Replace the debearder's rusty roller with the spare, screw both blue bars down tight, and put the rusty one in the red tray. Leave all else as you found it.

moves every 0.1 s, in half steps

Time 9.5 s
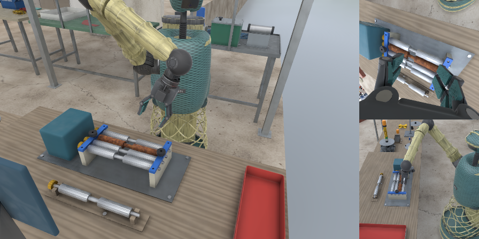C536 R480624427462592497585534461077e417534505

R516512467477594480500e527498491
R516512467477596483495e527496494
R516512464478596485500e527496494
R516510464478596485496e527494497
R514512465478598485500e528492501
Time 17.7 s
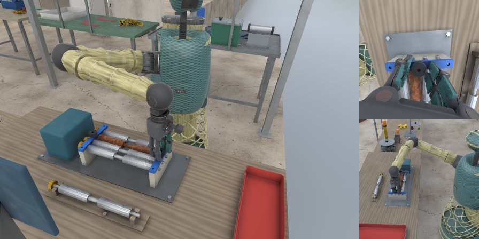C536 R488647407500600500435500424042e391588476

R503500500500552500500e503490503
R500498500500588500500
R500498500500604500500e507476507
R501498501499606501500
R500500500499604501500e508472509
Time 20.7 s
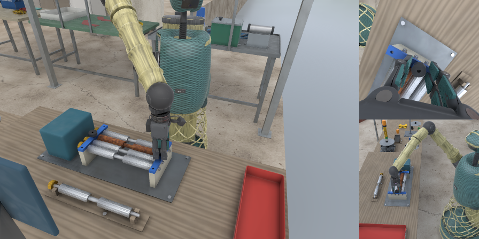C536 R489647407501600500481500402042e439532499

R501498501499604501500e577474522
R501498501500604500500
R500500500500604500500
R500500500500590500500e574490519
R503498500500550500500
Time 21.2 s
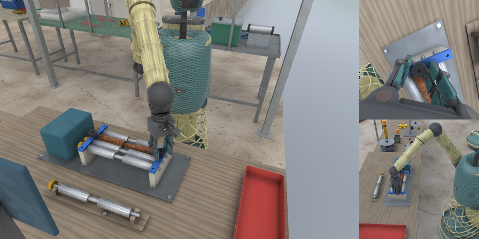C536 R489647408501600500411500454042e460527505

R500500500500516500500
hold
hold
hold
R500500500500498500460
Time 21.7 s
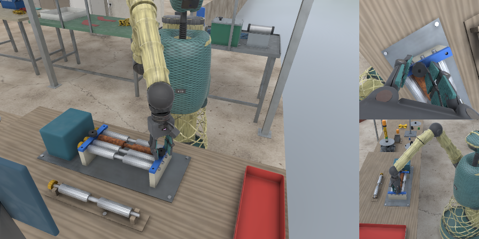C536 R489647407500600500410500456042e462527506

R500500500500500500460
R500500500500500500461
hold
R500498500500498500500
R500498500500468500500
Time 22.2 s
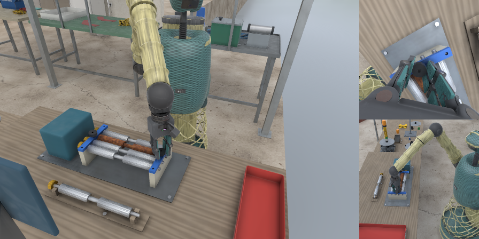C536 R489647407500600500412500453030e462527506

R500500500500428500500e438508486
R500498500500402500500
R500498500500396500500e412520477
R500498500500396500500
R500500500501396499500e416528476
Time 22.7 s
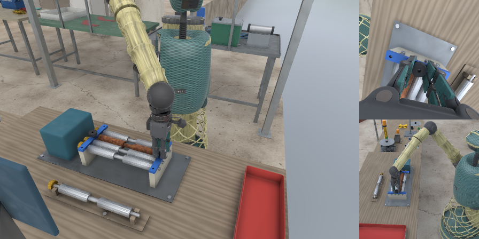C536 R489647408499600500483500401029e443531501

R500500500501396499500
R497500500501396499500e420538475
R497500500501396499500
R497500500501396499500e430544474
R499500499503396500500
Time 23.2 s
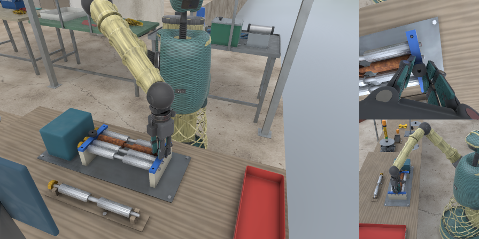C536 R489647408500600500573500432029e423540495

R499500499503396500500e442546475
R500500500501396499500
R499500501500396500500e450546478
R500500500500394500500
R500500500500394500500e461546478
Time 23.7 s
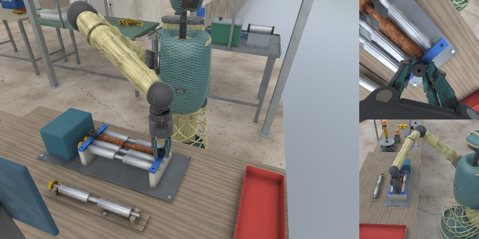C536 R489647407500600500597500524029e410552489

R500500500500396500500
R500500500500396500500e467544481
R500500500501396501500
R500500500500396500500e474542483
R500500500501396499500
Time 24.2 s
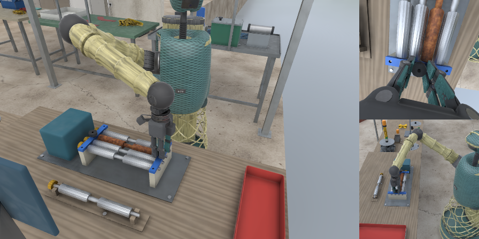C536 R489647407500600500534501594029e401563484

R500500500501396499500e478540485
R500500500500394500500
R500500500500394500500e481540485
R501500501501396501500
R501500501500396500500e486536488
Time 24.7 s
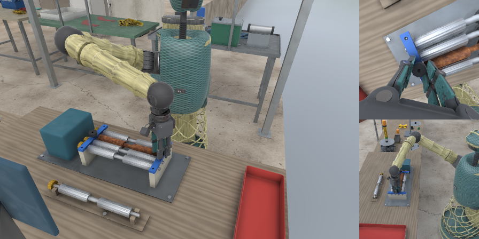C536 R489647407500600499441501581029e396573481

R501500501501396499500
R499500501503394500500e488534490
R500500503500394500500
R500500503500396500500e491530490
R501500501500396500500
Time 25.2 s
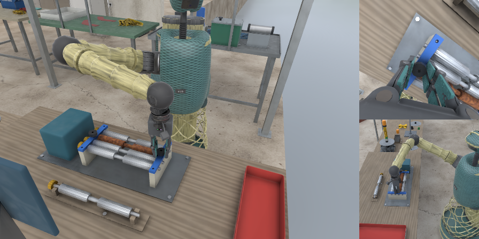C536 R489647407500600500400500495029e392582478

R501502501500394500500e491532490
R500502503500394500500
R500502503500396500500e493528493
R500502503500426500500
hold
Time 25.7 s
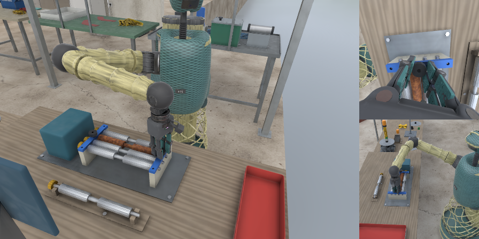C536 R489647407501600500436500424029e391589476

R500502503500494500500
hold
R500502503501500501512
hold
hold
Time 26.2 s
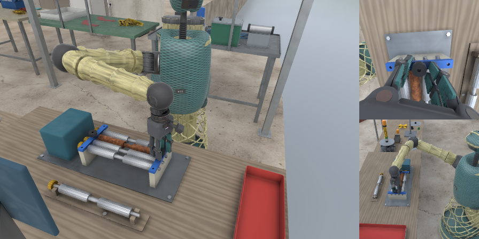C536 R488647408500600500436500423042e391589476

hold
R503500500500502500500
R501500499500532500500
R500498500500574500500e500486506
R501498501500598500500
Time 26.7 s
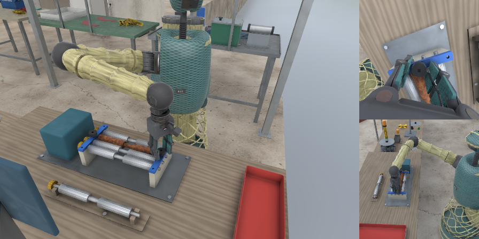C536 R489647408500600500413500451042e391587476

R500500500500606500500e507474507
R501498499499606501500
R500498500499606501500e508472509
R501498501500604500500
R501500501500604500500e511472509
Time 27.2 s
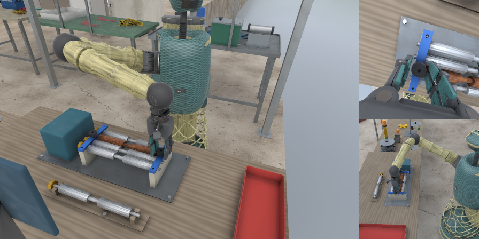C536 R489647407500600500411500546042e393579479

R501498499500606500500
R501498501500606500500e514468509
R500498500499606501500
R500500500500606500500e516466512
R500498500500606500500
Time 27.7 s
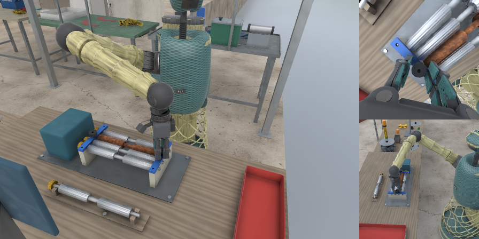C536 R489647407500600500490500600042e397570482

R500498500500606500500e519464512
R501498501500608500500
R501500501501610501500e525462513
R500498500501610501500
R500498500500610500500e530460516
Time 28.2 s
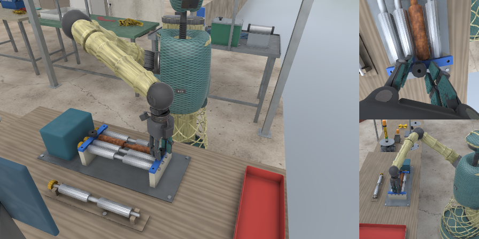C536 R489647407500600501580500560042e404559485

R501498501499612501500
R501498501499612501500e537456517
R501498499500610500500
R500500500500610500500e543458520
R500498500500610500500
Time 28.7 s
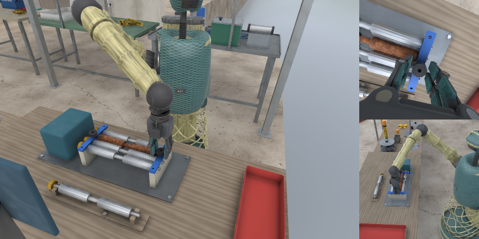C536 R489647408500600501592500460042e414547491

R501498501500610500500e553456522
R501498499499610501500
R500500500499610501500e564458523
R501498501500610500500
R501498501500610500500e570464523
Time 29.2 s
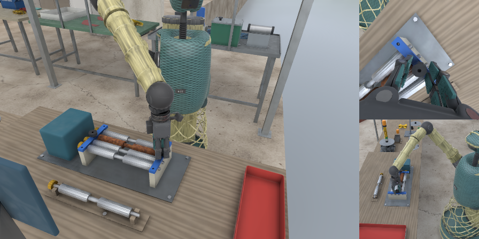C536 R489647408501600500512500401042e431536497

R501498499500610500500
R501500499500610500500e580470525
R501500501499610501500e581474524
R501498501499610501500
R500498500500600500500
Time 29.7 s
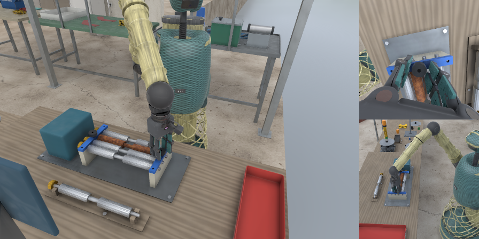C536 R489647408500600500420500439042e453528504

R500498500500558500500
R500500500500518500500
hold
hold
hold
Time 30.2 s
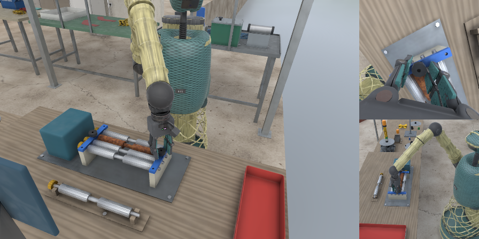C536 R489647407500600500412500453042e460527505

R500500500500500500460
R500500500500500500460
R500500500500500500464
hold
hold
R501500501500470500500e472504493
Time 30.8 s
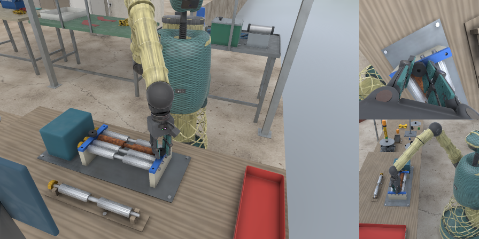C536 R489647407501600500411500453029e459527505

R501500501500426500500e434510484
R500500500500398500500
R500500500500390500500e412524475
R500500500500390500500
R500500500500388500500e415534475
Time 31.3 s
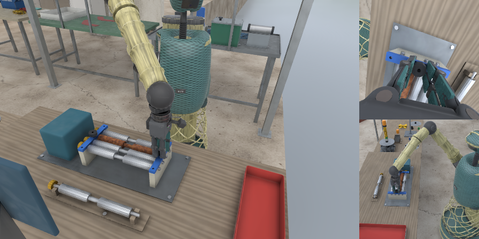C536 R489647407500600500479500402029e440532500

R500500500500388500500
R500500500501390499500e423542475
R499500501501390499500
R499500501501390499500e430546474
R499500501501390499500
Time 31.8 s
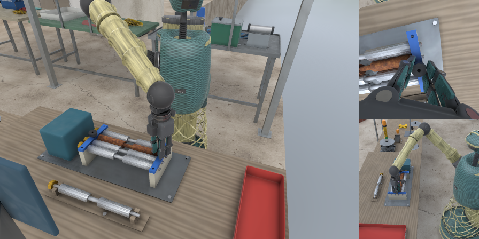C536 R489647408500600500574500433029e420542493

R497500500501390499500e442550475
R497500500500390500500
R497502500500390500500e453550478
R497502500501388501500
R497502500501388501500e461548478
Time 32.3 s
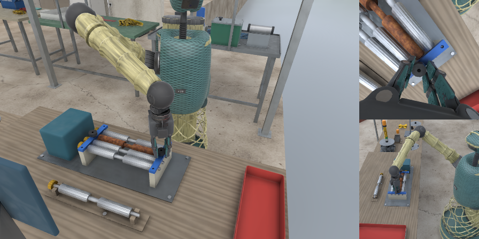C536 R489647408500600500595500531029e407555488

R499502501501390501500
R499502501501390501500e470544482
R499502501500392500500
R500502500500394500500e478542485
R500502500501394501500
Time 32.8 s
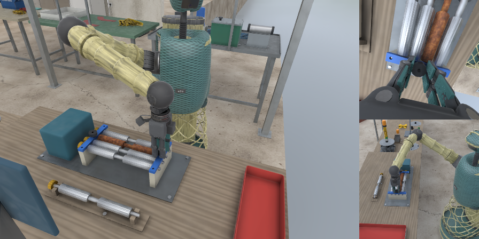C536 R489646407500600500523501597029e399566483

R500502500500394500500e481540485
R500502500500394500500
R500502500500394500500e485536487
R501502501500394500500
R501502501500394500500e486536488
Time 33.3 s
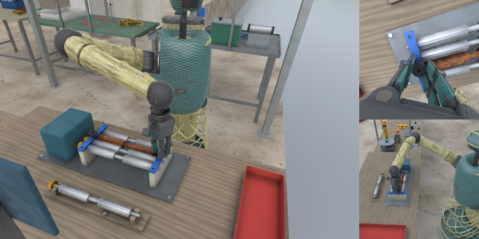C536 R489646407500600499431500572029e395576480

R501502501500394500500
R501502501501394499500e489534488
R501502501500396500500
R501502501500396500500e492530491
R500502503501394499500
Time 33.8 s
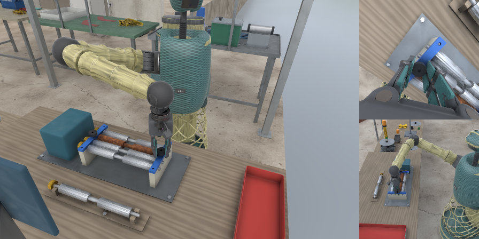C536 R489646407500600499402500482029e392584477

R500502503501394499500e492532491
R500502503500398500500
R500502503500434500500
R500502503501476501500
hold
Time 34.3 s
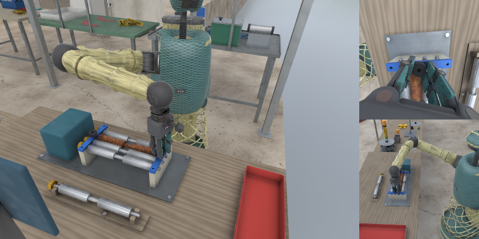C536 R489646407500600499436500423029e391589476

hold
R499502501503500500512
R500502503
R501502501
hold
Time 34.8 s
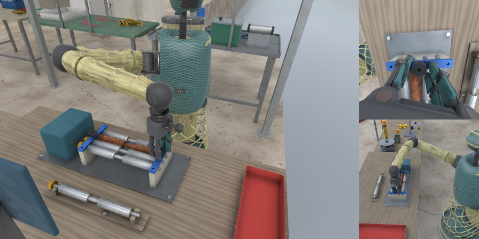C536 R488647407500600500437501423042e391589476

R503500500499520501500e500500500
R501500501499560501500
R501500501500590500500e504478507
R501496501500604500500e504476507
R500498500500606500500
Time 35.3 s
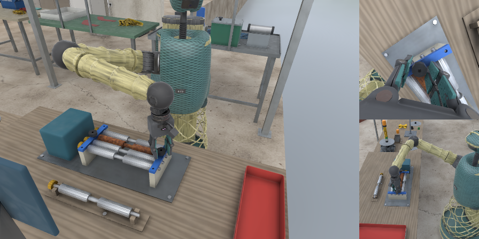C536 R489647408500600500404500471042e391585477

R500500500500606500500e508472509
R500500500499606501500
R500498500499608501500e511472509
R501496501500608500500
R501500499500606500500e514468509
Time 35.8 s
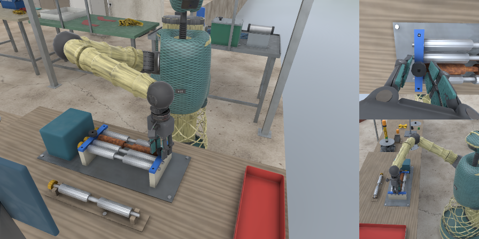C536 R489647408500600500425500566042e394577480

R500498500500606500500
R500500500500606500500e515468511
R501498501500606500500
R500500500500608500500e518466511
R501498501501608501500
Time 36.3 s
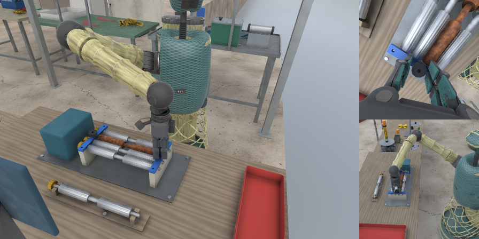C536 R489647407500600500515500599042e398567483

R500498500500606500500e522464512
R500498500499606501500
R500498500500606500500e528460515
R503498500500606500500e529462514
R501500501500606500500
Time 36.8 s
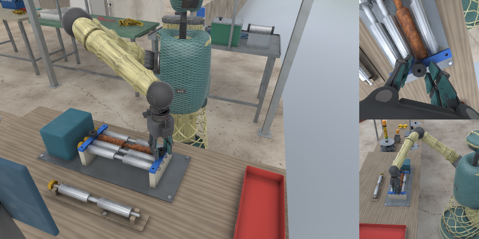C536 R489647407500600500592500540042e406557487

R500498500500606500500e536458519
R501496501500608500500
R500498500500608500500e544458519
R501498499500606500500
R500500500500606500500e552458518
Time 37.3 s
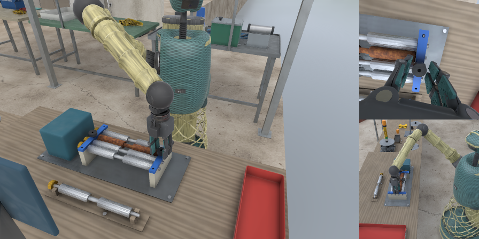C536 R489647407501600500583500444042e417545492

R501500501500606503500e554460521
R501500501501606501500
R503498500500606500500e565460524
R500498500499590501500
R500498500499548501500
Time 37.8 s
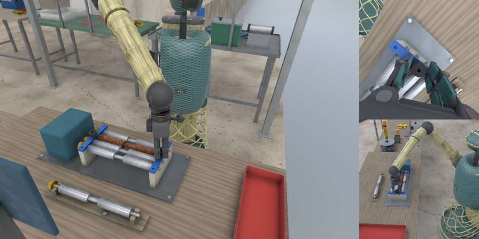C536 R489647408500600500502500400042e434534498

R500500500500514500500
hold
hold
R503498500500498500460
R501498501500500500460
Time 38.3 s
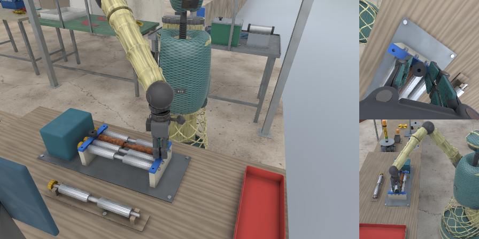C536 R489646407500600500496500400038e435534498

R500500500500500500462
hold
R500500500500484500500e483508496
R500500500500442500500
R499500501500408500500e437534479
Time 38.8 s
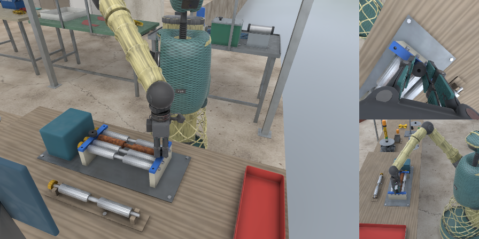C536 R489646407500600500515500401029e431536497

R499500501500396500500
R500500500500394500500e436542477
R500500500500392500500
R497500500501394499500e442546477
R497500500501394499500
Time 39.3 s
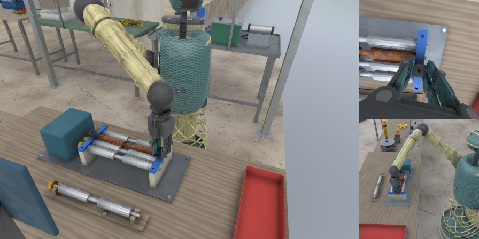C536 R489646408500600500591500459029e415547491

R497500500501394499500e453548478
R497500500500394500500
R499500499500394500500e461546481
R499498499501394499500
R499498499501394499500e468544483
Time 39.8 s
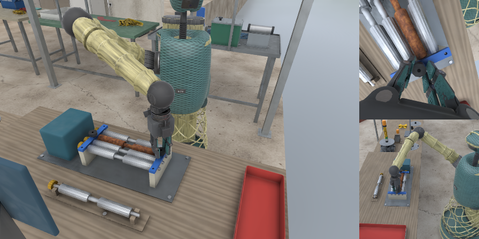C536 R489646408500600500584500554029e404559486

R500498500500394500500
R500498500500394500500e474542483
R500498500501394499500
R500498500501392499500e479540486
R500498500501392499500
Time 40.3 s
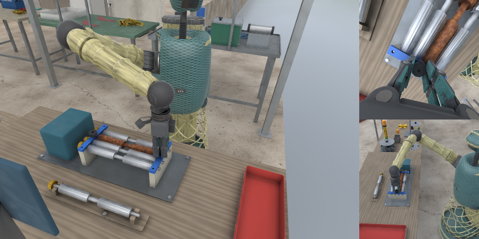C536 R489646407499600500499500600029e398569482

R501498501501394499500e481538488
R501498501501394499500
R501498501501394499500e486536488
R501498501501394499500
R501498501501394499500e488534490
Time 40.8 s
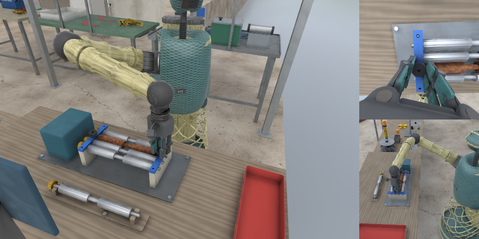C536 R489646407500600499415501553029e393578479

R501498501500392500500
R500498503500392500500e491532490
R500498503500394500500
R500496503501394499500e493530490
R500496503500394500500
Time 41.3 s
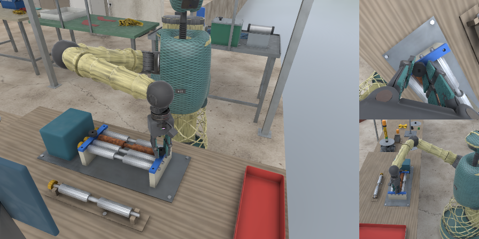C536 R489646407500600500410500457029e391587476

R500498503500410500500e496524493
R501500501501450501500
hold
hold
R500486503
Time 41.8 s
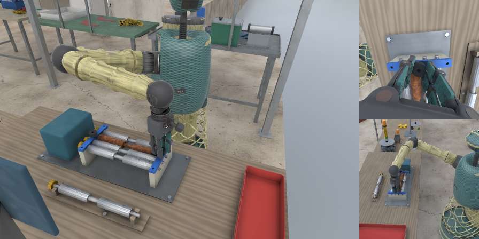C536 R489645407500600500435500424029e391590476

R496472504500506500500
R475456512500534500500
R451450523500566500500e463470536
R435454532500588500500e450470549
R428464533501600501500e446470554
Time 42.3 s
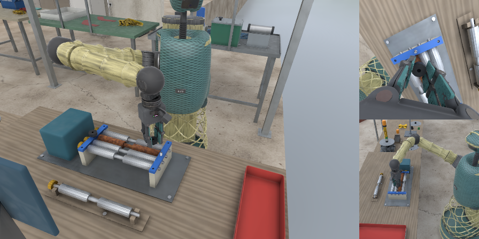C536 R480635412501600499409500458029e383583483

R425470533501604501500e446472557
R426474535501604501500e448470561
R425476536501604501500e450474561
R425478536501606501500e450480561
R426480535501606501500e452482563
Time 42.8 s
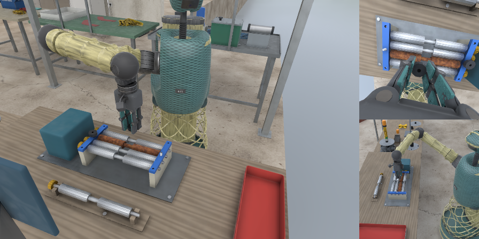C536 R459628421500600500415500553029e369576500

R425480533501604501500e455484563
R426482535501604501500e456488564
R426484535501604501500e457490566
R425484536501604501500e459494565
R425486536501606501500e459498565
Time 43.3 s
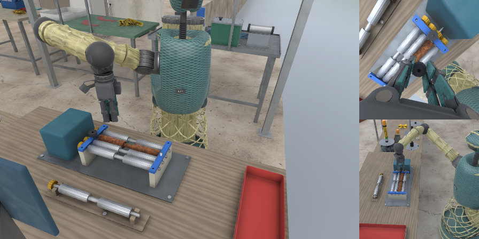C536 R438624431501600500497500600029e356574518

R425488533501606501500e462500565
R426490535501604501500e463504563
R426490535500604503500e464508562
R426492535500604503500e464510565
R425496536501604501500e467514562
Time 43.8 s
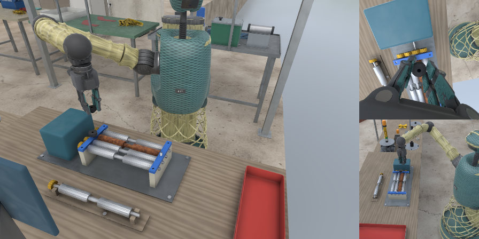C536 R418622440501600499582500557029e346576536

R425500536501606501500e467520559
R425502533501606501500e468526557
R425506533501604501500e468530557
R425514536501604501500e468538557
R427524536501602501500e468546554
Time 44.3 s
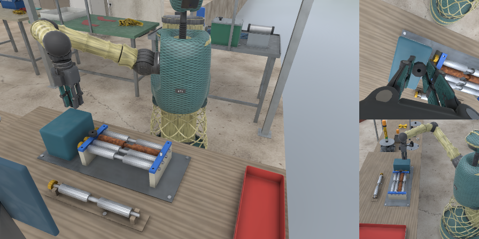C536 R397624450501600500593499463029e336584552

R438544530501586501500e471552543
R454556520501566501500e476552533
R477550510501538501500
R494530505
R503512500
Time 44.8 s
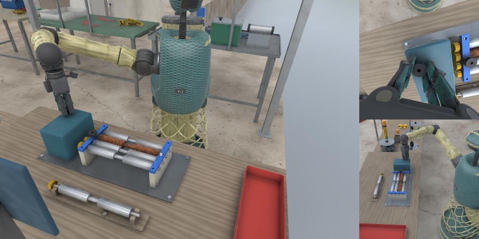C536 R387636455501600500563500423029e331595559

R501502501
hold
R500500500
R504500499500500500516
R504498499
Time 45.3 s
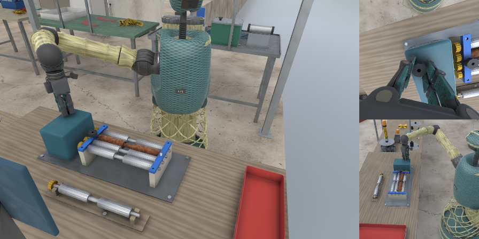C536 R387636455501600500563500423029e331595560

hold
hold
hold
hold
hold
